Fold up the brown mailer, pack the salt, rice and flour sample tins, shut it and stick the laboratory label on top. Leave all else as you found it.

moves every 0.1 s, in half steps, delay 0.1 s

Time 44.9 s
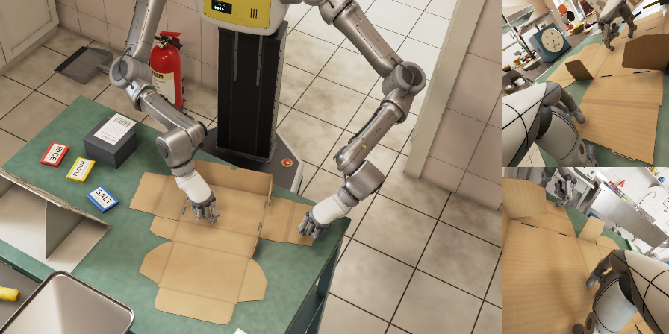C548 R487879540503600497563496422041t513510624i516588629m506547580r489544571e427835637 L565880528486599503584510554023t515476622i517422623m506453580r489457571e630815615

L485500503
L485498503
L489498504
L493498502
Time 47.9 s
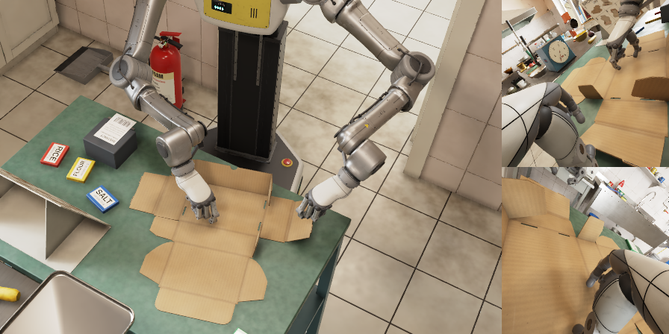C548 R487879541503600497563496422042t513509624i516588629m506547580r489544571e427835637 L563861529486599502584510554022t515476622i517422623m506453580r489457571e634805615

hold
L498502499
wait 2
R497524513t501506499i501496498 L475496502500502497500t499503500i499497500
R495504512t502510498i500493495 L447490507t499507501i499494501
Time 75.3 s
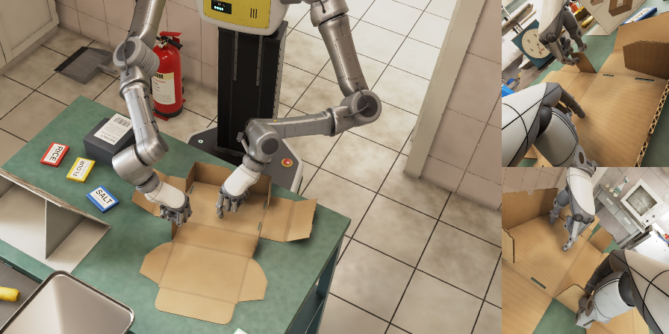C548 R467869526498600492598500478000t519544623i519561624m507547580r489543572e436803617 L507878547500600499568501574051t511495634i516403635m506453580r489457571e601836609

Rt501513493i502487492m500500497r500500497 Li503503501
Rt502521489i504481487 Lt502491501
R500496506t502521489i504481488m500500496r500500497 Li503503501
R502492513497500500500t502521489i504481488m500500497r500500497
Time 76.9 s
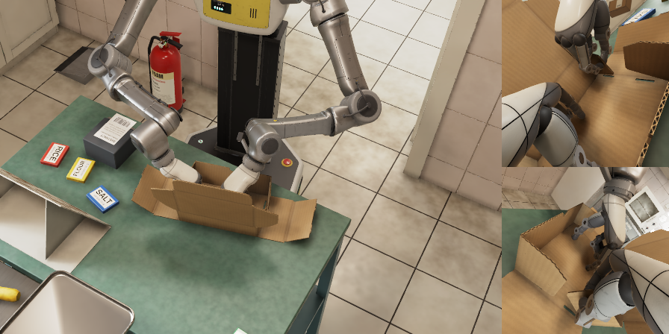C548 R474871546495598480598501478000t519545622i519559624m507549568r489547560e413824635 L507878547499600499568501573052t511497634i516405636m507453573r489456564e601836609

R505518510t502522489 Lt501491500i501506500m500500498r500499499
R505516504t502522488 Lt501493500i501504500m500500499
Rt502523488 Lt501494501i501503501
Rt502523488 Lt500495501m500500502r500500502
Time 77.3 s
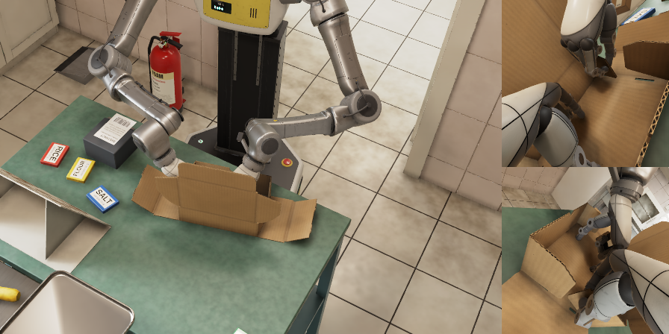C548 R475873547495598479598500478000t519544622i519559624m507549566r489547560e412827637 L507878547500600499568501573052t511496633i516404635m507453571r489455563e601836609

Rt502522489 Lt500496501i500503501m500500503r500501503
Rt502522489 Li500502500m500500504r500501503
Rt502522489 Lr500501503
R502512501503500500500t502522488 L502518507i501502500
Rt502522488 L502492507r500500501
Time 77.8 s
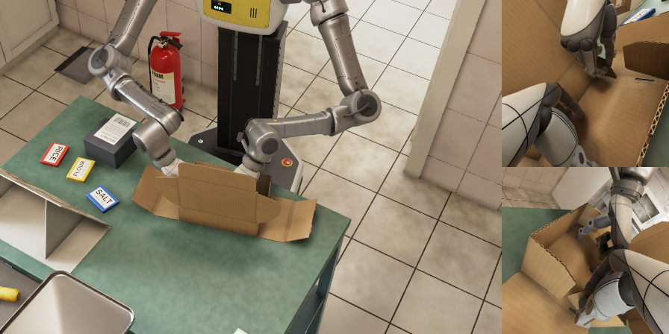C548 R475873547495598479598500478000t519544622i519559624m507549566r489547560e412827637 L507878547500600499568501573052t511496634i516404635m507453575r489456567e601835609

R502512501502500501500t502522489 L502456504t500497500m500500501
R499510502502498501500t502522489 L502416501t500501500i500500501m500500505r500500503
R499510504504498501500t502523488i504481487 L513400503500496500500i500498500
R499510502504500501500t502523488 L530406508501492498500m500500503
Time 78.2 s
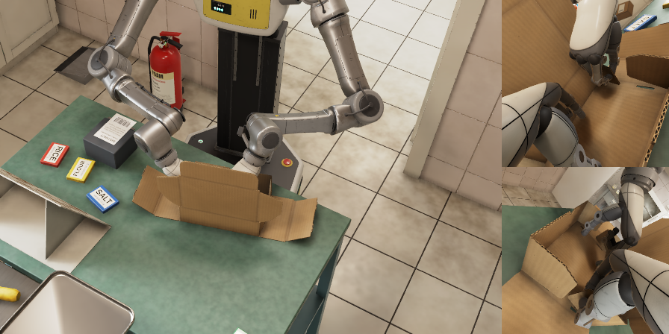C548 R475873547493597479598502478000t519544622i519559624m507550566r489547560e412827637 L507870547499600500568500574048t511493634i516405636m507453577r489456568e602833607

R500512503t502523488 L553426509501486498500
R500512503502500501500t502522488 L569452512500482500500
Rt503523488 L572474511500482500500
R500510503503498500500t503523488 L562482511501484498500
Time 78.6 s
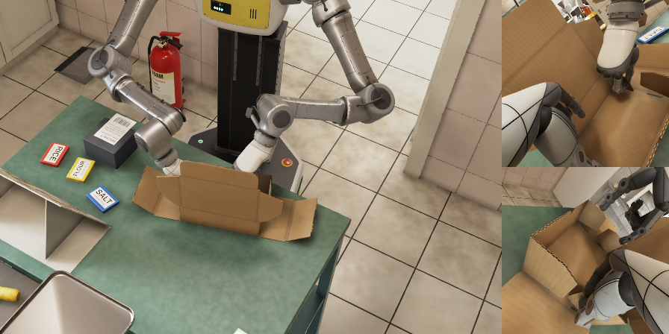C548 R475873547492598479597503478000t519544622i520558624m507549565r489547560e412826637 L517854549499600500561500579050t511494634i516404635m507453580r489456571e610826607

Rt503523488 L539490507501490498500
Rt503523488 L517496504
Rt503523488
Rt503523488
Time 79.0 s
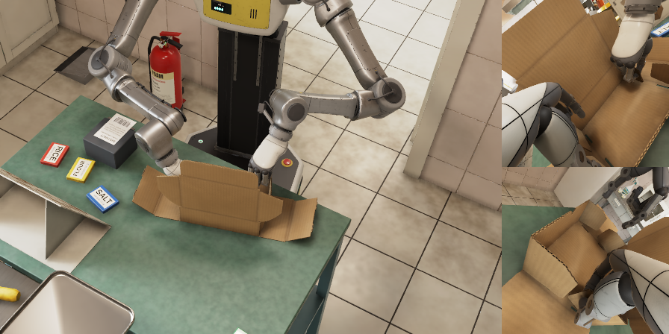C548 R475873547492597479598503478000t519544622i520559624m507549565r489547560e413826637 L526852550499600500554500584050t511495634i516404635m507453580r489456571e616825611

Rt503523488
Rt503523488
Rt503523488
Rt503523488 L500500500
Rt503523488
Rt503523488
Rt503523488 L499500502
Rt503523488
Rt503523488
Rt503523488 Lt500502500i500497500
Rt503523488 Lt499508500i500491500
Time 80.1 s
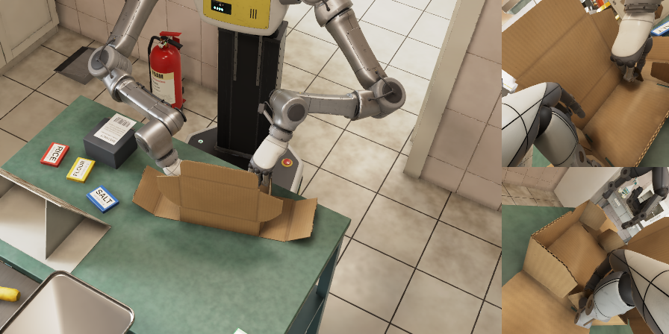C548 R475873547492597479598503478000t519544622i520559624m507549565r489547560e413826637 L526852550500600500554500584050t511495634i516404635m507453580r489456571e616825610

Rt503523488 Lt498513500i500489500
Rt503523488 Lt498513499i500490500
Rt503523488 Li500493499
Rt503523488
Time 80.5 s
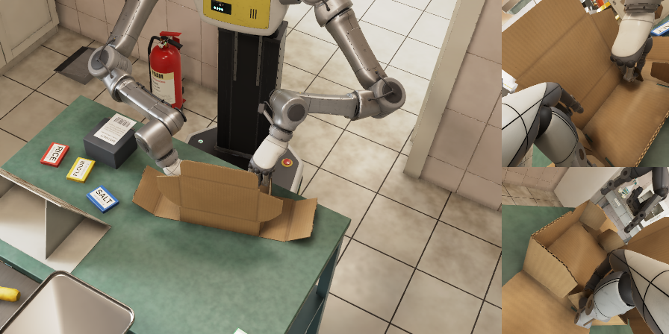C548 R475873547492597479598503478000t519544622i520559624m507549565r489547560e413826637 L526852550500600500554500584071t509509633i516390635m507453580r489456571e616825610

Rt503523488
Rt503523488
Rt503523488 L504500501500498500500t501496501i500503501
Rt503523488 L521502497502496501500t501493501i500506501
Rt503523488 L541504493502492504500t502490501i500509501
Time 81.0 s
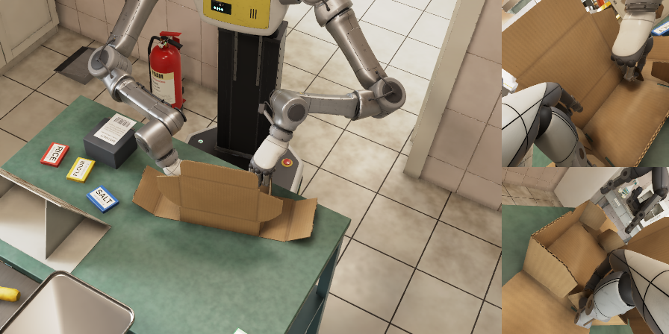C548 R475873547492597479598503478000t519544622i520559624m507549565r489547560e413826637 L526853550500600500554500584070t509508634i516390635m507453580r489456571e616825611

Rt503523488 L560506488502486504500t502490500i500510500
Rt503523488 L573510486503484505500t502491500i500510500
Rt503523488 L581512485503482505500t502491500i500510500
Rt503523488 L585512483502482507500t502491500i500510500e550484540
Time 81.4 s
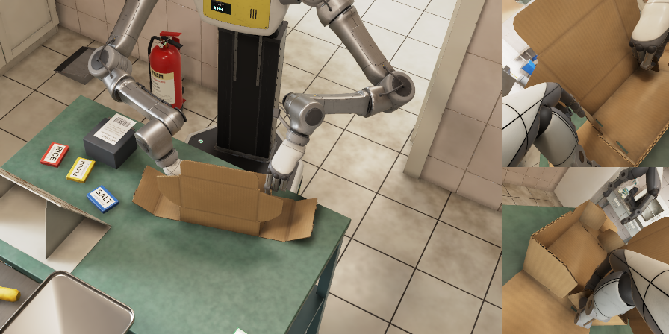C548 R475873547492597479598503478000t519544622i520559624m507549565r489547560e413826637 L539854548496600502546500589051t511495634i516403636m507453580r489456571e624824616

Rt503523488 L588512483502480507500t502490500i500511500
Rt503523488 L589512482503480505500t500501500i500501500
Rt503523488 L588512483503480505500t500491499i500510499m500500498r500500499
Rt503523488 L587514485502482504500t500501500i500502500m501500500r500500501
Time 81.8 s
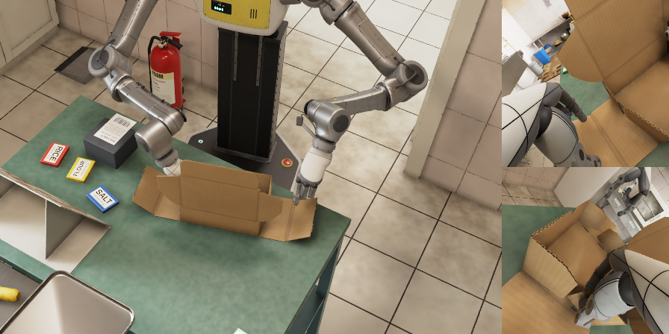C548 R475874547492597479598503478000t519544622i520559624m507549565r489547560e413826637 L557857544491600503533500594039t512488634i516412636m507453580r489456571e634820625

Rt503523488 L582522484500484506500t500498500i500503500m500500501
Rt503523488 L573534486502486504500t500499500m500500501
Rt503523488 L549550489500490503500t501490499i501511499m500500499r500500499
Rt503523488 L526558494500494500500t500502500i500499500m500500499r500501500
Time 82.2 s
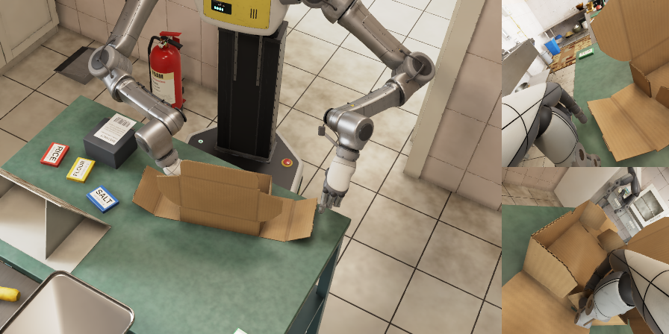C548 R475874547492597479598503478000t519544622i520559624m507549565r489547560e413826637 L573863540487599504523499597034t513484634i516416636m507453580r489456572e640819633

Rt503523488 L510558498t500501500i500498500m500500501
Rt503523488 L506550500t499502500m500500501
Rt503523488 L502540501t500499500
Rt503523488 L488530505
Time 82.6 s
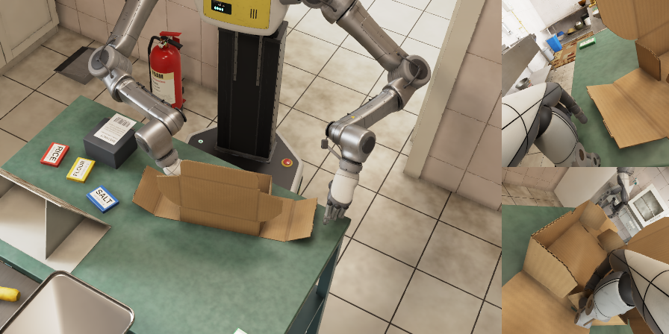C548 R475874547492597479598503478000t519544622i520559624m507549565r489547560e413826637 L576874539486599504521499598032t513483634i517416635m507453581r489457572e639824636

Rt503523488 L451516514
Rt503523488 L421504522
Rt503523488 L416498521
Rt503523488 L429496518500500503500
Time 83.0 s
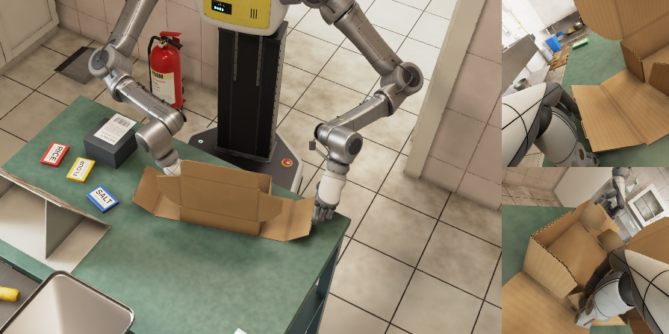C548 R475874547492597479598504478000t519544622i520559624m507549565r489547560e413826637 L566877542486599503521500598032t513483634i516416635m507453581r489457572e634830635

Rt503523488 L447492513502500510500
Rt503523488 L464486508504504517500
Rt503523488 L479474506503512521500
Rt503523488 L489464504499522523500i500499500
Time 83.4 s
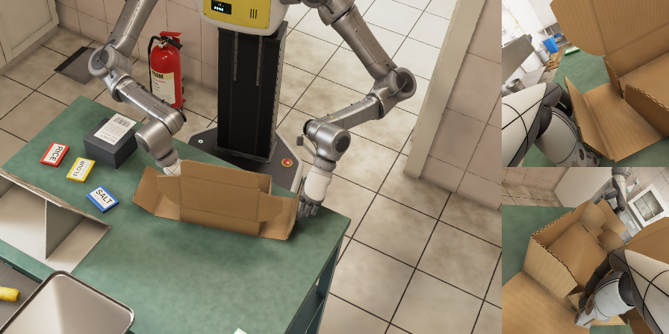C548 R475874547492597479598503478000t519544622i520559624m507549565r489547560e413826637 L556875544478598505522500597032t513483634i516416635m507453581r489457572e630834634

Rt503523488 L492464501496528517500
Rt503523488 L492470501492532512500
Rt503523488 L489472501491536511500
Rt503522489 L489474501488536511500
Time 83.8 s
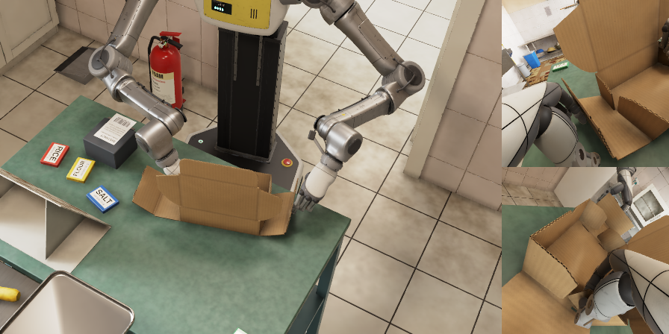C548 R475874547492598479598504478000t519544622i520559624m507549565r489547560e413826637 L554869544469595507541507591032t513483634i516416635m507453581r489457572e635827633

Rt503523489 L484474500488536511500
Rt503523489 L480474499488536508500
Rt503523488i504482488 L477474499488536508500
Rt503523488 L479476500488536508500
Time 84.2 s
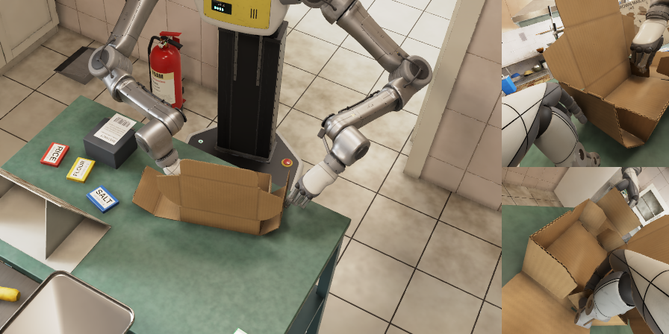C548 R475874547492598479598504478000t519544622i520559624m507549565r489547560e413826637 L550864544465593508562517576032t513483634i516417635m507453581r489457572e638819630

Rt503523488 L484480500489532507500i501498500
Rt503523488 L486482498489528507500
Rt503523488 L487486500490526505500i501497500
Rt503523488 L486486498490526505500
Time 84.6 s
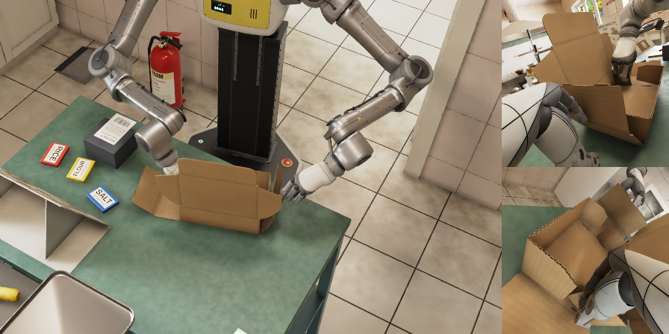C548 R475874547492598479598503478000t519545622i519559624m507549565r489547560e413826637 L547860544462592508576526560032t513483634i517417635m507453581r489457572e637816625

Rt503523488 L486486498490526505500i500497501
Rt503523488 L486486498492526506500
Rt503523488 L486488498492526506500
Rt503523488 L481488497489526507500
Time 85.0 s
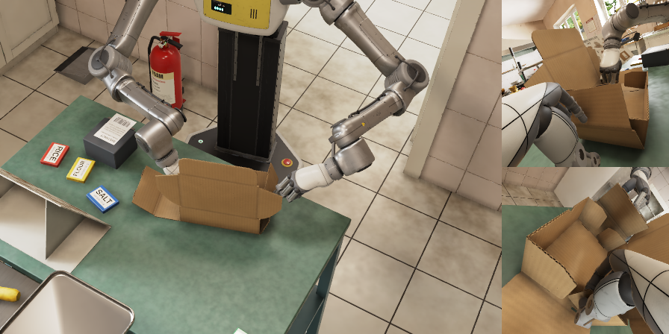C548 R475874547492598479598503478000t519544622i519559624m507549565r489547560e413826637 L545858543460591509584533543033t513483634i517415636m507453581r489457572e633817622

Rt503523488 L481488497488526505500
Rt503523488 L483490498490524505500
Rt503523488 L483490498490524505500
Rt503523488 L480492499489526507500i499499499
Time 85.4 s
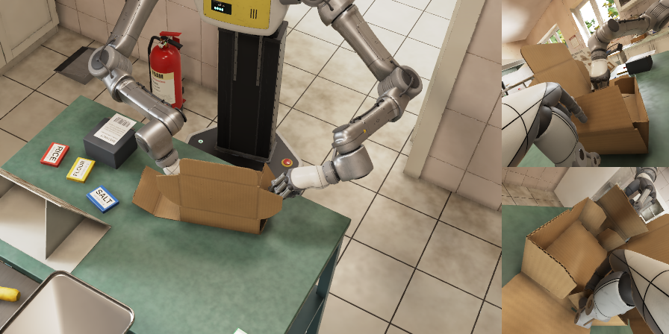C548 R475874547492598479598504478000t519544622i519559624m507549565r489547560e413826637 L541856542458590509589539525033t513483634i517415636m507453581r489457572e628820618

Rt503523488 L474494496486530507500
Rt503523488 L471500497486534507500
Rt503523488 L469502497484534507500
Rt503523488 L467504498484532507500
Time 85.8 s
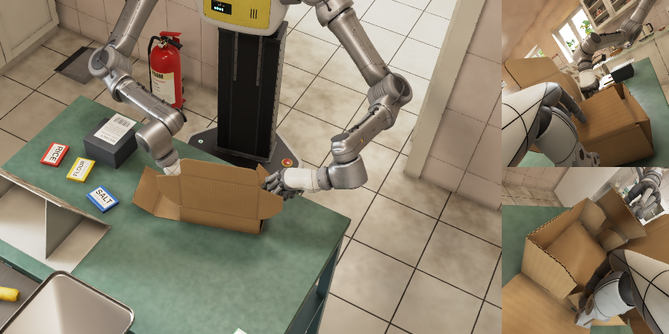C548 R475874547492598479598504478000t519544622i519558624m507549565r489547560e413826637 L536855541455589510589545501032t513483634i516416635m507453581r489457572e621822612

Rt503523488 L463512500488526505500
Rt503523488 L462522504493518502500i501499501
Rt503523488 L465530507496510499500
Rt503523488 L475534508497504500500e478512495
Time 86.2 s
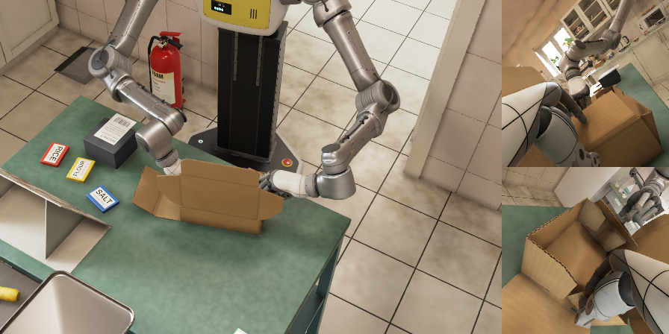C548 R475874547492598479598504478000t519544622i519558624m507550565r489547560e413826637 L529858541454588511586548482032t513483634i516415635m507453581r489457572e611824607

Rt503523488 L489534507500500506500e484514500
Rt503523488 L500534503502498510500
Rt503523488 L504532501502498510500
Rt503523488 L503532503502500507500i500502500
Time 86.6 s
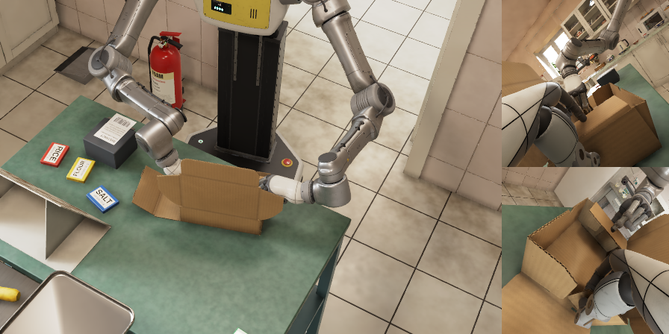C548 R475874547492597479598504478000t519544622i519558624m507550566r489547560e413826637 L527864542449585511583552482034t513483634i516412636m507453581r489457572e608827607

Rt503523488 L499532502i500505500
Rt503523488 L495532503499500492500i500508500
Rt503523488 L489530504497498479500i501511500
Rt503523488 L483528504495498472500i501514500
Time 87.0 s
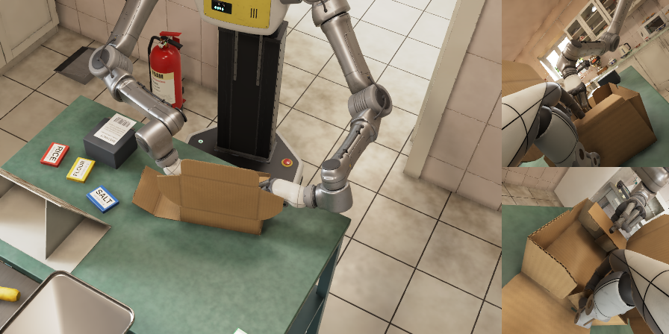C548 R475874547492597479598504478000t519544622i519558624m507550566r489547560e413826637 L528867542447584511582554482037t513483634i515405635m507453581r489457572e607829607

Rt503523488 L486520504497500476500i502518501
Rt503523488 L492516503i502522501
Rt503523488 L495518503i502523501
Rt503523488 Li503524500
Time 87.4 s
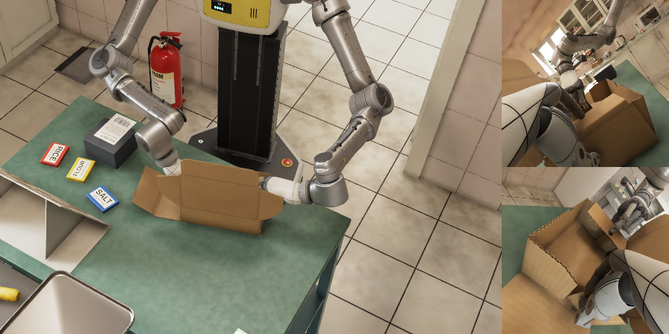C548 R475874547492598479598504478000t519544622i519558624m507550566r489547560e413826637 L526866542453588510586548481037t513483634i515407635m507453580r489457572e607827606

Rt503523488 Lt499498500i502514500
Rt503523487 Lt500497500i502509500m500500498r500499498
Rt503523487 Lt500497500i502508500m500500497
Rt503523487 L497522503500498487500i501508500m500500497r500500497
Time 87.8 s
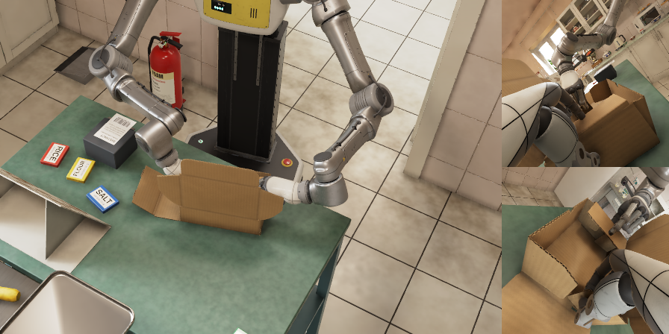C548 R475874547492598479598504478000t519544622i519558624m507550566r489547560e413826637 L526866542454588510586547481036t513482634i515407635m507453579r489456571e607827606

R499510502t503523488 L495518506498494480500t499498499m500500498r500500498
Rt503523488 L493516505495494472500t499499500
Rt503523488 L493518505495496469500t499499500m500500499
Rt503523487 L496522502496498471500t499499500
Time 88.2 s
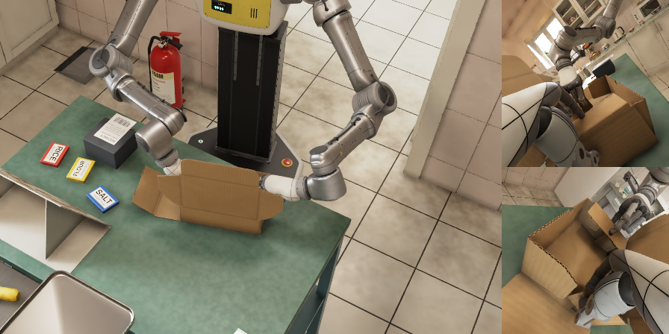C548 R475874547492597479598504478000t519544622i519558624m507550566r489547560e413826637 L527865542461592507590539482035t513481634i516406634m507453577r489456568e609826606

Rt503523487 L497528503496498471500t499499500r500500499
Rt503523487 L497534503496498471500t499497499i501513501
Rt503523488 L497538503498498475500t499496499i501515501m500500499
R498502499500500500500t503523488 L498502499502500501500t499495499i501516501r500499499
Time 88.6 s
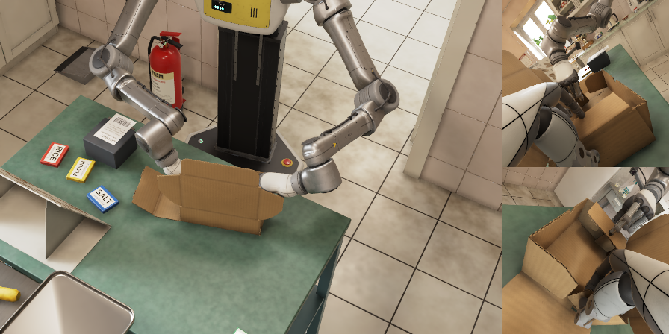C548 R475874547492597479598504478000t519544622i519558624m507550566r489547560e413826636 L527864542472596505594529482034t514479634i516405634m507453576r489456567e610823605

Rt503523487 Lt499495499i501518500m500500498
Rt503523488 Lt499495499i502517499r500500499
Rt503523488 Lt500493499i502514499r500500499
Rt503523488 Lt500492499i501514499
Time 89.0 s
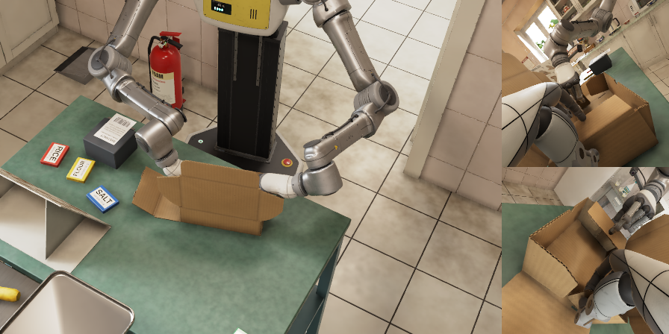C548 R474873547491597479597504478000t519545622i519558623m507550566r489547560e412826637 L526864541468595506593532482030t514479633i516411635m507453574r489456566e610823605

Rt503523488 Lt500492499
Rt503523488 Lt500491499i501515499
R502506504t503523488 L502516504496498489500t500491499
R502508504503498497500t503523487 L505528504496498480500t500491499
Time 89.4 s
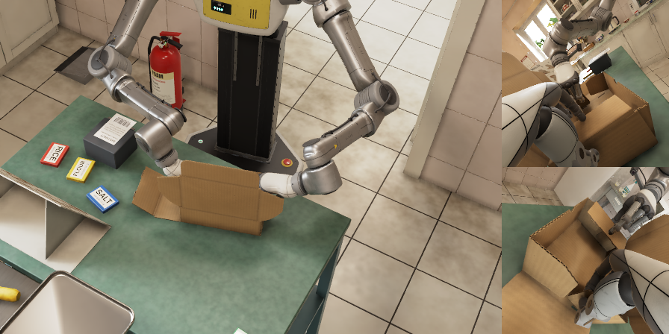C548 R474873547491597479597504478000t519545623i519558623m507549566r489547560e412826637 L526864542469595506593531482030t514478634i516411635m507453574r489455566e610823605

R502512507t503523487 L506538505495498475500t500491499
R505514507t503523487 L506550505497498473500t500491499i502518499m500500499
R505514507504500498500t503523487 L505552504498498477500t500492498i503520499r500500499
Rt503523487 L505554504t500492498i503523499
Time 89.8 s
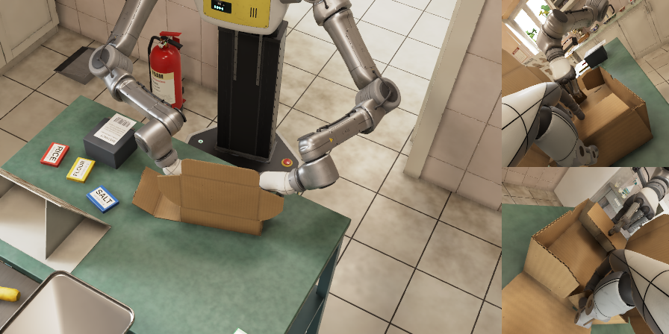C548 R475874547492597479598503478000t519544623i519558623m507549566r489547560e413826637 L527864542478597502596522482027t515473634i515407634m507453574r489455566e611821604

Rt503523487 L506554502t500491498i503525499
Rt503523487 L507554504t500491498i503527499m500500499
Rt503523487 L507552504t500490497i503528498r500499499
Rt503523487 L507552504t500490497i504530498
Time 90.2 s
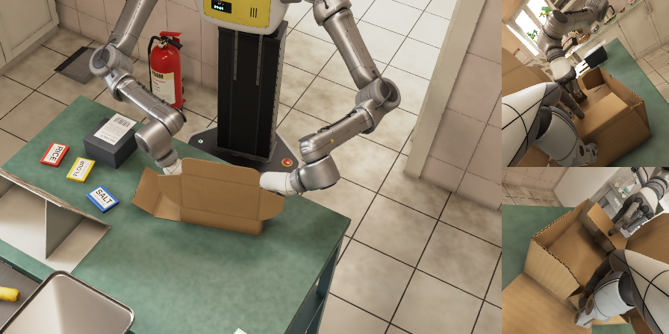C548 R475874547492598480598503478000t519544623i519558623m507549566r489547560e413826636 L528864542476597502595524482026t515471633i514405634m507453573r489455565e611821604

Rt503523487i504483489 L507552504t500489497i504532497m500500499
Rt503523487 L507550504t500489497i504533497r500500499
Rt503523487 L509550502t500488497i504535497m500499499
Rt503523487 L510550503t500487496i504536496m500499499r500500499
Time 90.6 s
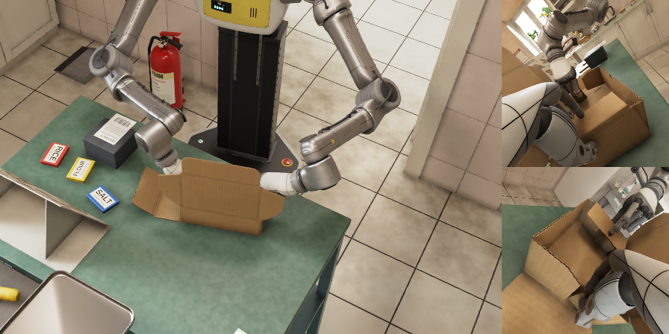C548 R475874547492598480598503478000t519544623i519558623m507550566r489547560e413826636 L528864542476597502595524481025t515469632i515404634m507453572r489455564e611821604

Rt503523487 L510550503t500486496i504537496m500499499r500500499
Rt503523487 L511548502502498483500t500486496i505539495m500500499
Rt503523487 L511548502500498484500t500486496i505540495m500500499r500499499
Rt503523487 L511548502500498484500t500485495i505542494m500500498
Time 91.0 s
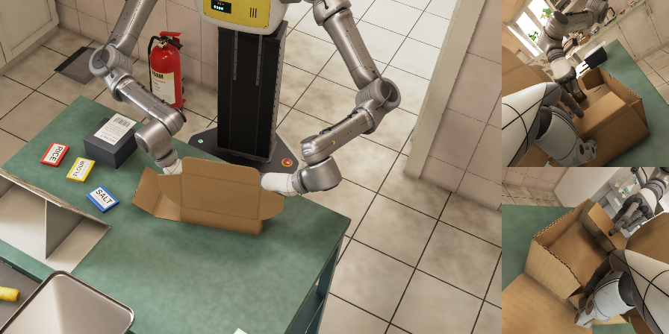C548 R475874547492598479598503478000t519544623i519558623m507550566r489547560e413826637 L529865541475597503595525481023t516466632i515402634m507452570r489455563e611822604

Rt503523487 L510546503502498486500t500485495i505544494r500499499
Rt503523487 L510544503502498486500t500485495i505546494
Rt503523487 Lt500485495i505547493m500500499r500500499
Rt503523487 L507542504t500485495i505548493
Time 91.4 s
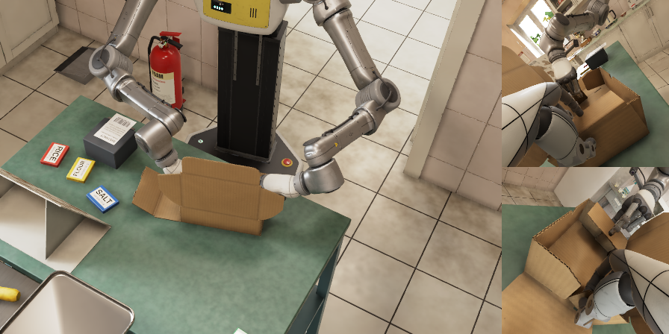C548 R475874547492598479598503478000t519544623i519558623m507550565r489547560e413826637 L529865541473596503595527481022t517464631i514399633m507452569r489453562e611822605

Rt503523487 L507542504500498484500t500486495r500500499
Rt503523487 Lt500486495
Rt504523487 Lt500487495
Rt504523487 L505540504t500487496
Rt504523487 L505540504500496479500t500487496
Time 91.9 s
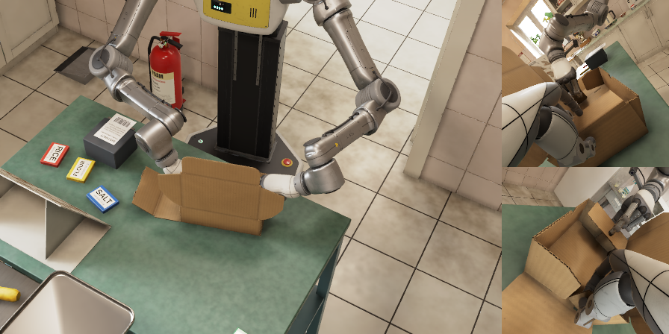C548 R475874547492598479598504478000t519544623i519558623m507550566r489547560e413826637 L530865541473596503594527481021t517463631i514398633m507452568r489454561e611822605

Rt504523487 L505540504500496476500t500487496
Rt504523487 L505542504498496475500t500486495
Rt504523487 L503544503498498475500t500486495
Rt504524487 L503544503500498476500t500486495
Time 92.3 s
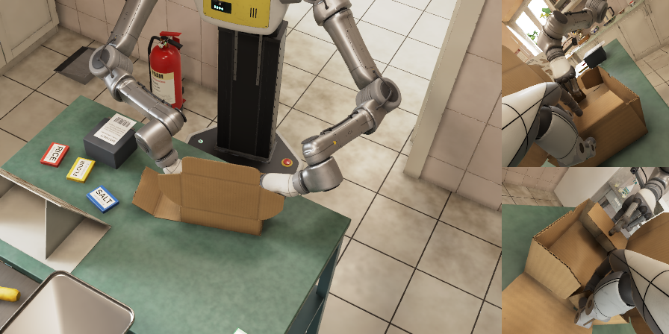C548 R475874547492598479598504478000t519544623i519558623m507550566r489547560e413826637 L530865541476597503595524481022t517463631i514399633m507452568r489454560e611821605

Rt504524487 Lt500486495
Rt504524487 L506546502502496483500t500486494
Rt504523486 L507546501500496487500t500485494
Rt504523486 Lt500486494
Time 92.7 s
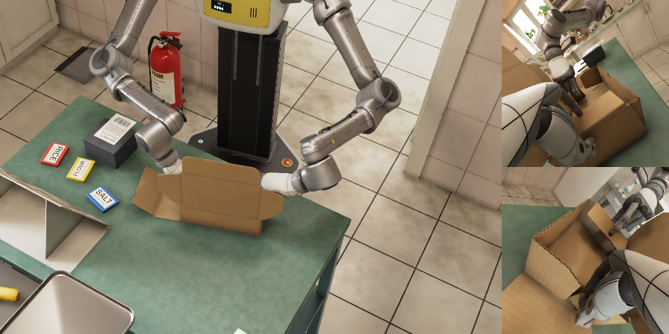C548 R475874547492598479598504478000t519545623i519558623m507550566r489547560e413826637 L529865542477597503595523481022t517463631i513399633m507452568r489454560e611821604

Rt504524487 Lt500486495
R503510503t504524487 Lt500487495
Rt504524487 Lt500487495
Rt504524487 Lt500487495
Rt504524487 L502546504499496467500t500487495
